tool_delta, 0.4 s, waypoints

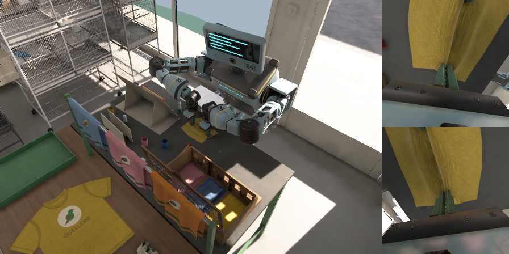R 15 1229 1229, 0 100 0, -72 0 -70, 4. L 109 1228 1136, 0 100 0, 70 0 72, 3. Base. Camera 1242, 0 72 70, 100 0 0

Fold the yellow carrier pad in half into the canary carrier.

R502501475500500500496 L501499475500500501497 B500500500
